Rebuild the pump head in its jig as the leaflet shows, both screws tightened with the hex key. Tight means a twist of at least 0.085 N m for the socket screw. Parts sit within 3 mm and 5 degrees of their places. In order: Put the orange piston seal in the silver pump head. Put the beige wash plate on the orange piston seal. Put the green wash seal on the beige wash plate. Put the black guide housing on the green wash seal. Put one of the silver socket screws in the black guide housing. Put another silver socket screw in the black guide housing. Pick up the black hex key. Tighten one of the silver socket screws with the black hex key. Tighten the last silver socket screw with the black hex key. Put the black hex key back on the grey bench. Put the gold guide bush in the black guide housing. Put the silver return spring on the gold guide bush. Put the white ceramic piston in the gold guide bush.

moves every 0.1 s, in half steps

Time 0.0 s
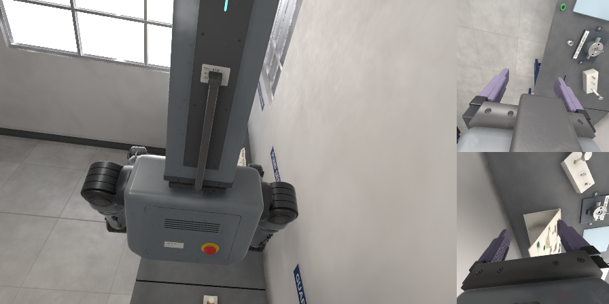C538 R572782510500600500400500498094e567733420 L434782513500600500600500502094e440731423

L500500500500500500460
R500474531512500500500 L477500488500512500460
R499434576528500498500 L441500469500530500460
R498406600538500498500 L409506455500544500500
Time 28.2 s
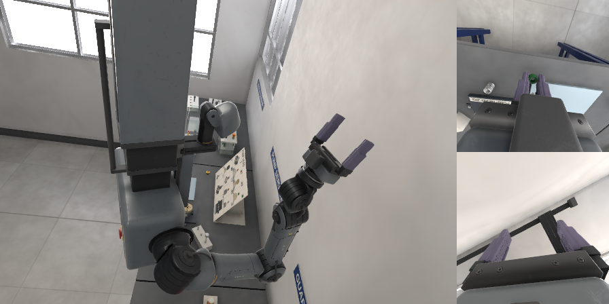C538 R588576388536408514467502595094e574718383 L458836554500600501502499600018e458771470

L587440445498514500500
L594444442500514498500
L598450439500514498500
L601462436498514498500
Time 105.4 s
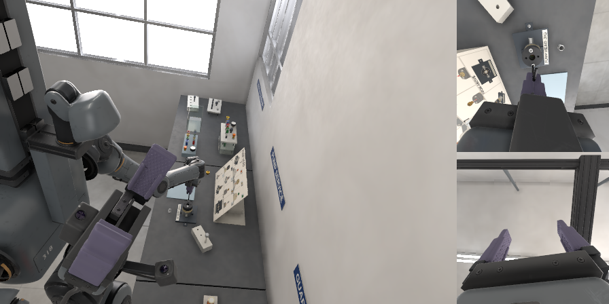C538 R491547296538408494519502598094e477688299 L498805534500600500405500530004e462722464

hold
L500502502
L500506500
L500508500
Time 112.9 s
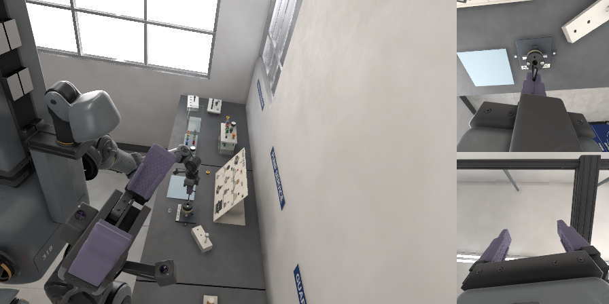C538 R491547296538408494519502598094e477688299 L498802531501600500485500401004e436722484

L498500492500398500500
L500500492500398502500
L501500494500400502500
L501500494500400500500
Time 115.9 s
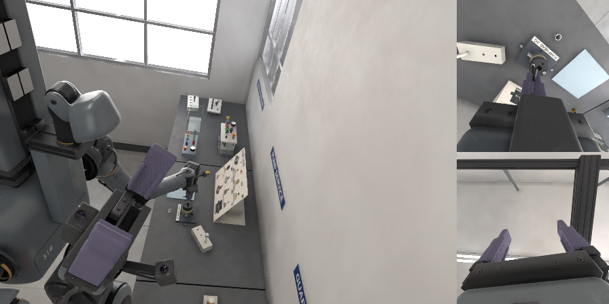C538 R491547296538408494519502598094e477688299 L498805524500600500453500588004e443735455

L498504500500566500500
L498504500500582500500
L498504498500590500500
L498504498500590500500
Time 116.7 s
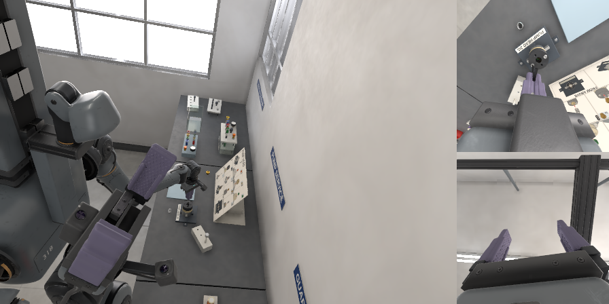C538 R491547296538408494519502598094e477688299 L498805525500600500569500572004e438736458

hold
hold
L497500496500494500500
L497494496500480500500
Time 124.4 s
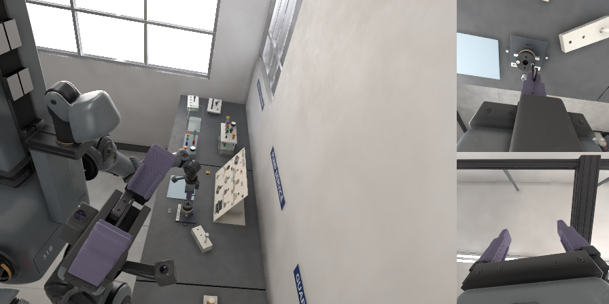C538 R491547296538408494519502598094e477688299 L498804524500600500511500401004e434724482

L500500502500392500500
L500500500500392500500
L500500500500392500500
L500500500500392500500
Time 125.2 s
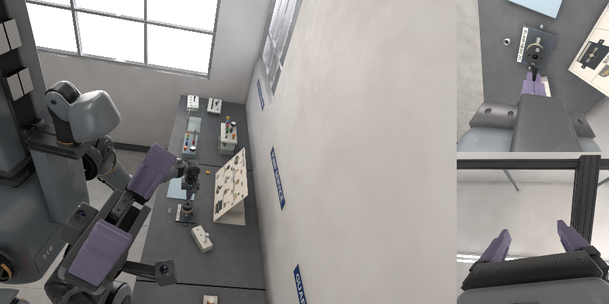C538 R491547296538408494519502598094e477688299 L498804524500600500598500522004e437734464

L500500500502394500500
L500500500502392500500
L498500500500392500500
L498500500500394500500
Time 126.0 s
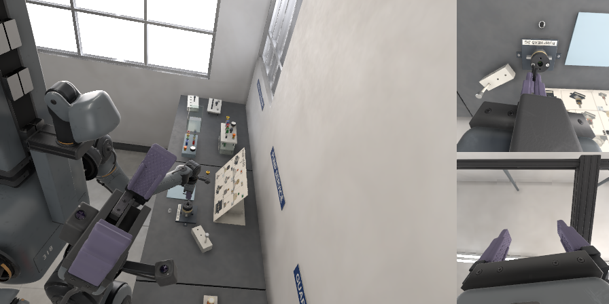C538 R491547296538408494519502598094e477688299 L498804524500600500514500599004e439735457

hold
L500500500
hold
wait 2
L500498502
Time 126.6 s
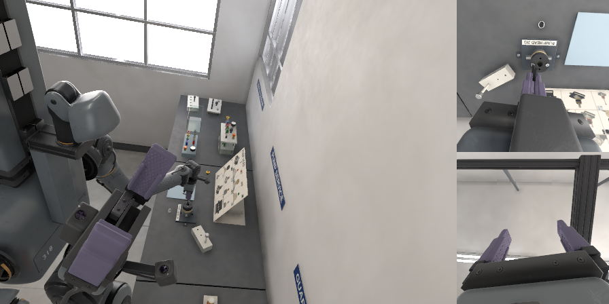C538 R491547296538408494519502598094e477688299 L498804524500600501514499599004e439736456

hold
hold
hold
L500504500
L500508500
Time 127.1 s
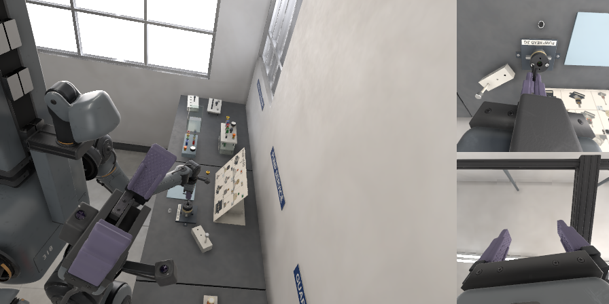C538 R491547296538408494519502598094e477688299 L498804524500600501514499599004e439736457

L500510500
L498510500498508500500
L498508500498546500500
L498508498500588500500
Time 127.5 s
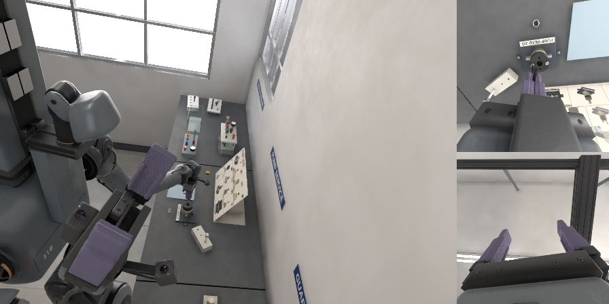C538 R491547296538408494519502598094e477688299 L498805525500600499538501593004e439735457

L498508498502606500500e483500518
L500508498502610500500e484496524
L498508498500612500500e491494526
L498508498500612500500e491492528
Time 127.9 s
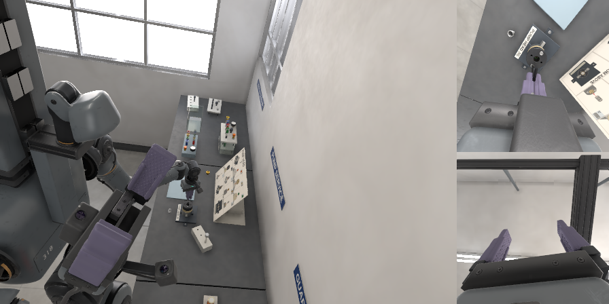C538 R491547296538408494519502598094e477688299 L498805525500600500594500533004e437734462

L497508496500610500500e492490532
L497508496500610500500
L497508496500612500500
L497508496500612502500
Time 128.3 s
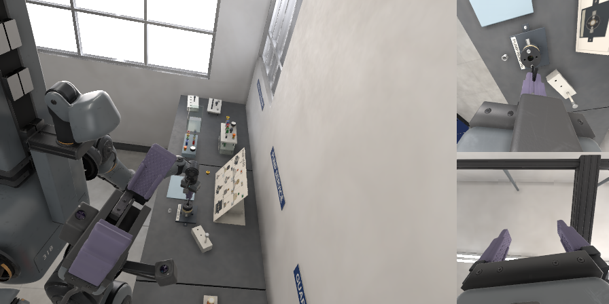C538 R491547296538408494519502598094e477688299 L498805525501600500588499452004e435732469

L497508496500610502500
L495508497500610502500
L495508497500612502500
L493506497500612502500
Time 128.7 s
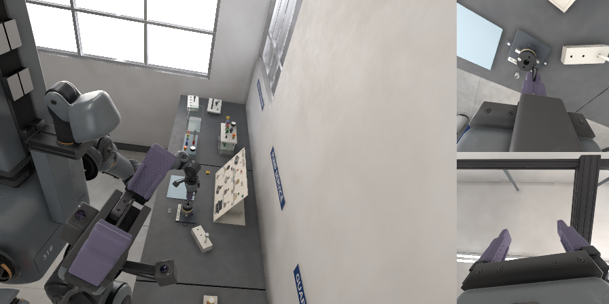C538 R491547296538408494519502598094e477688299 L499805525501600500532500405004e434726480

L495504497500610502500
L494504499500610502500
L494504499500610502500
L494506499502612502500
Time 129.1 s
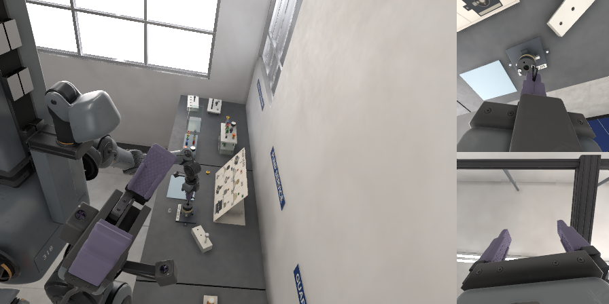C538 R491547296538408494519502598094e477688299 L498805524501600499442500419004e434719489

L496506501502612502500
R500500500 L496506501502610502500
L496506501502610500500e498480521
L496506501502610500500
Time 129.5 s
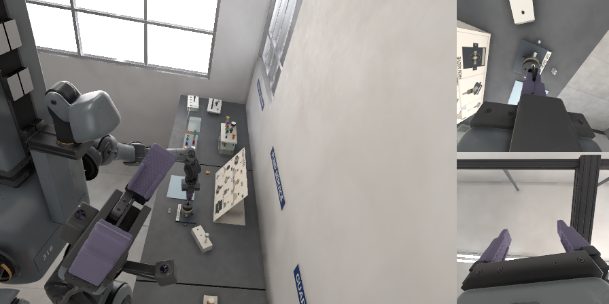C538 R491547296538408494519502598094e477688299 L498805524500600499401500489004e434713495

L496506501504610499500
L496506501504612499500
L496506501502612500500
L498506500502612500500e507478515
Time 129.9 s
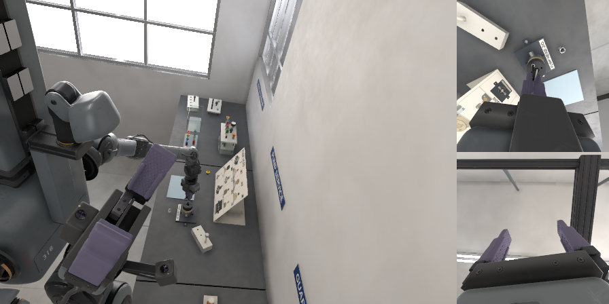C538 R491547296538408494519502598094e477688299 L498805524500600499426501568004e435707500

L498506500502610500500
L498506500502610500500
L498506500502612500500
L498506498502604500500e506484509
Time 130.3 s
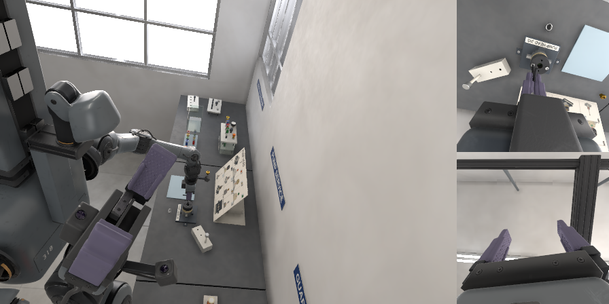C538 R491547296538408494519502598094e477688299 L498805524500600499501501600004e436701503

L498506498502564500500
hold
L498506500500504502500
hold
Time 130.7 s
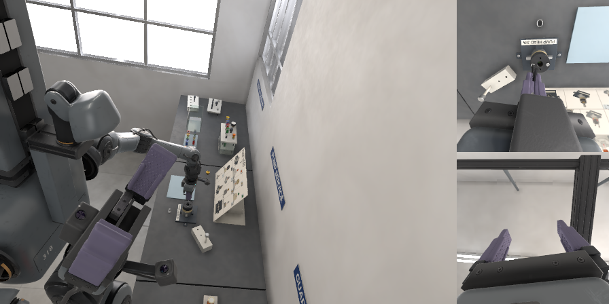C538 R491547296538408494519502598094e477688299 L498805524500600499520501598004e437700504

hold
L496498499502492500500
L496492499502480500500
L500492500500444500500
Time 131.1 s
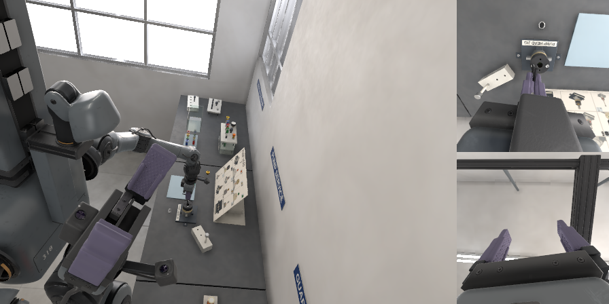C538 R491547296538408494519502598094e477688299 L497804524500600500507500600004e436700504

L504494499500406500500
L500500498500392500500
L498500500500390500500e491530484
L500500500500388500500
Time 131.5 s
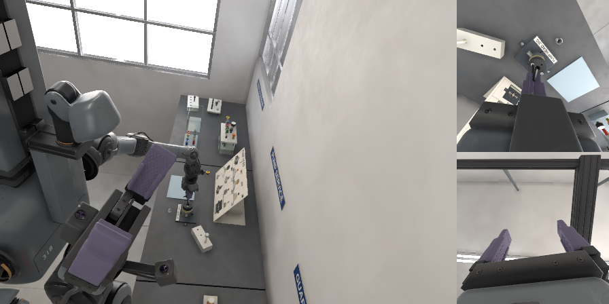C538 R491547296538408494519502598094e477688299 L498804524500600500439500579004e434705502

L502502498500388500500
L502500500500388500500
L500500500500390500500e498528478
L500500500500388500500
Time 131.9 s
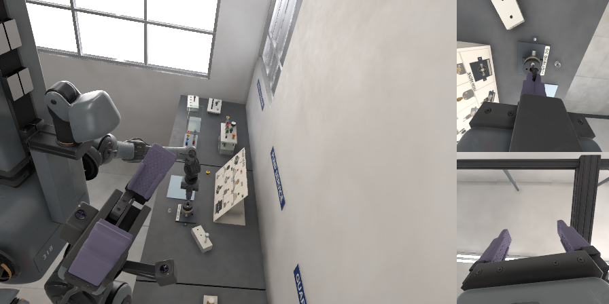C538 R491547296538408494519502598094e477688299 L498804524500600500400500506004e433711497

L500502500500388500500
L502500502500388500500
L502500500500390500500e502530471
L500500500500390500500
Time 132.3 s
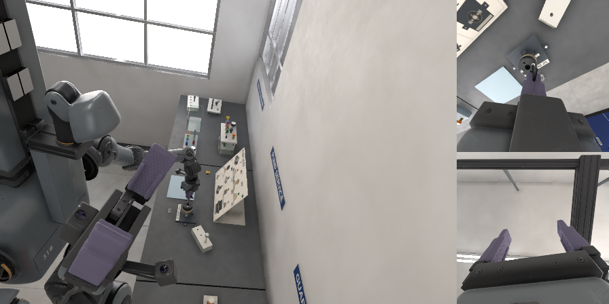C538 R491547296538408494519502598094e477688299 L498804524500600500439500421004e433717492

L498502500500388500500
L500500502500388500500
L502500500500388500500
L500500500500390500500e505532456
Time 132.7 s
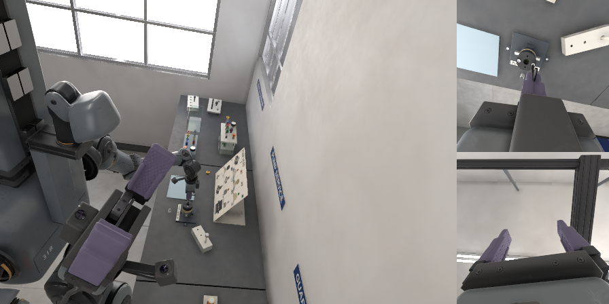C538 R491547296538408494519502598094e477688299 L498804524500600500510500401004e434722485

L500500500500390500500
L500502500500388500500
L500500502502388500500
L498500500500390500500
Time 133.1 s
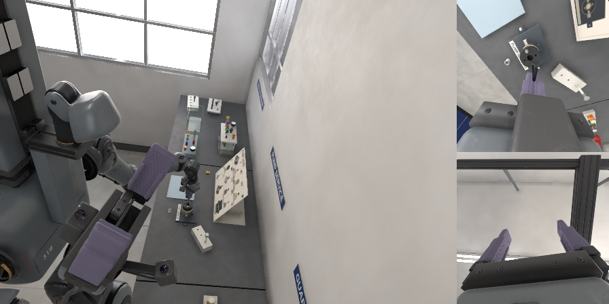C538 R491547296538408494519502598094e477688299 L498804525500600500588500452004e435729474

L500500498500390500500
L502500500500390500500
L500500500500390502500
L500498500502390502500
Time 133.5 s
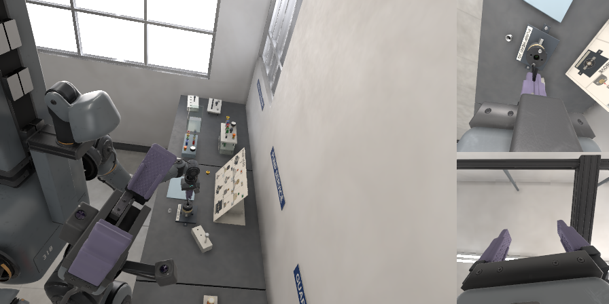C538 R491547296538408494519502598094e477688299 L498804524500600499593501536004e437733464

L500498500502390500500
L500502500502390500500
L500502500500398500500
L500498500500438500500
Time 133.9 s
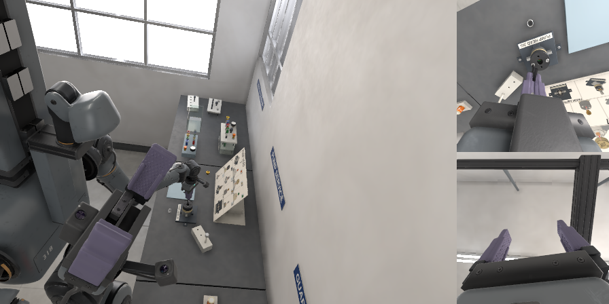C538 R491547296538408494519502598094e477688299 L498804524500600499541500591004e438735458

L500498500502480500500
hold
L500502500500500500500
hold
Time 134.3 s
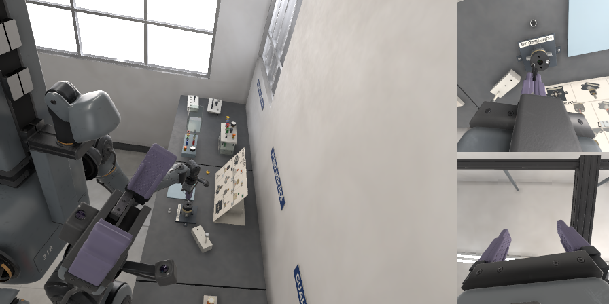C538 R491547296538408494519502598094e477688299 L498804524500600500538500593004e437736458

hold
L502504500
L502506500
L502506500
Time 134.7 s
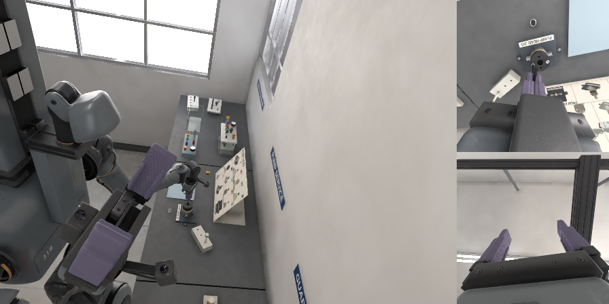C538 R491547296538408494519502598094e477688299 L498805524500600500538500593004e438736458

L502506500500504500500
L502504500500528500500
L500502500500554500500e493496518
L500502500500574500500
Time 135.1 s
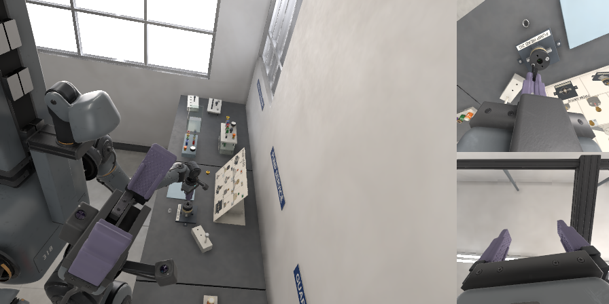C538 R491547296538408494519502598094e477688299 L498806524500600500557500582004e437735460

L498500500500586500500
L498500500500590500500
L498500500500590500500
L500502502500594500500
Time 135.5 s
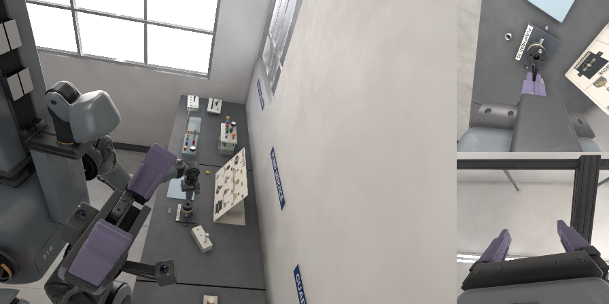C538 R491547296538408494519502598094e477688299 L498806524500600499598500519004e436734465

L500504500502594500500
L498502500502558500500
L498502500
L500502500500502502500
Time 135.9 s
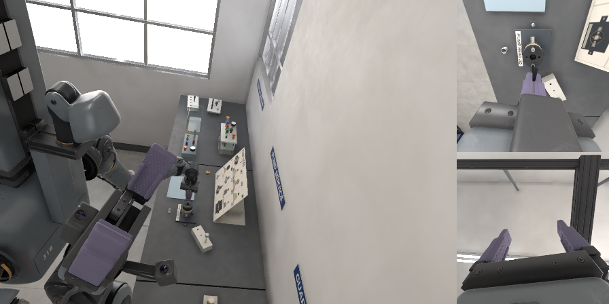C538 R491547296538408494519502598094e477688299 L498806524500600500599500483004e435732469

hold
hold
L498500500500548500500e497488525
L498500500500596500500
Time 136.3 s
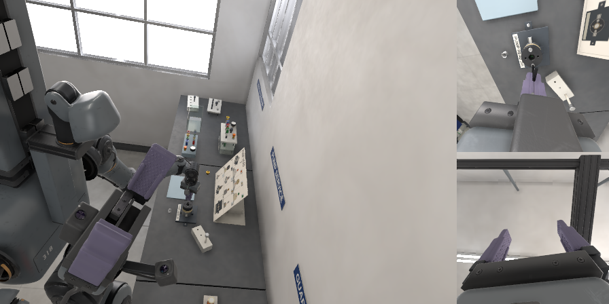C538 R491547296538408494519502598094e477688299 L498806524500600500595500468004e435731471

L498500502500610500500
L500500502500610500500
L500500500500612500500
L498500500500612500500
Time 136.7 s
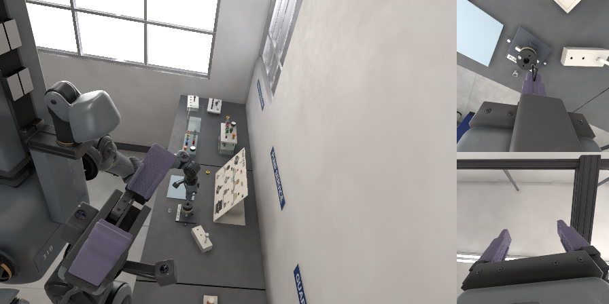C538 R491547296538408494519502598094e477688299 L498806524500600500528500404004e434725482

L498500500500612500500
L498500500500610502500
L500500500502610502500
L498500500500612500500
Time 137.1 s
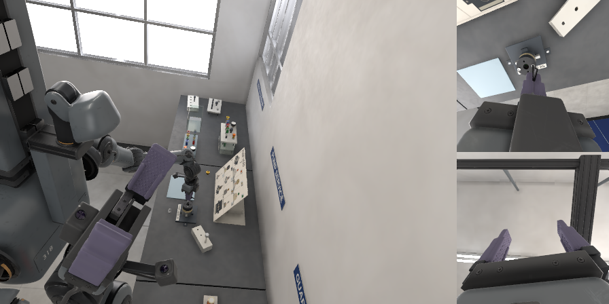C538 R491547296538408494519502598094e477688299 L498806524500600500446500416004e433718490

L498500502500612500500
L500500502502610502500
L500502500502610502500e506478519
L500502500500612500500
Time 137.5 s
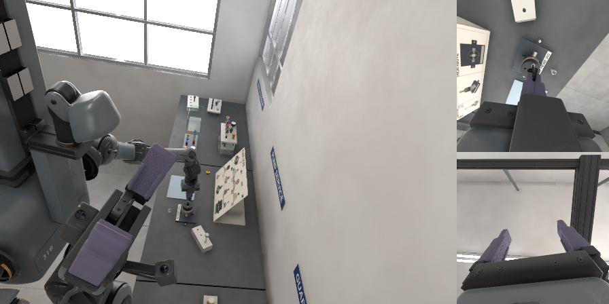C538 R491547296538408494519502598094e477688299 L498806524500600500401500486004e434712496

L500502500500612500500
L500502500502612500500
L500502500502610500500e505480513
L500502500502612500500
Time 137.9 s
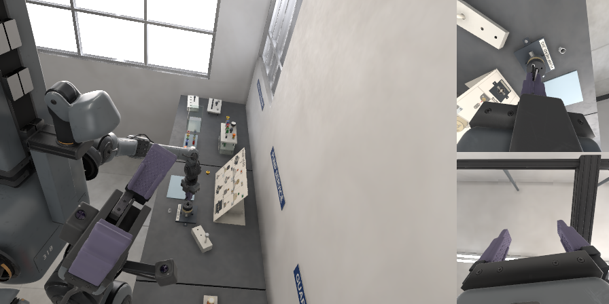C538 R491547296538408494519502598094e477688299 L498806524500600499425501566004e436706500

L500502500502612500500
L500502500502612500500
L500502500502612500500
L500502500500604502500
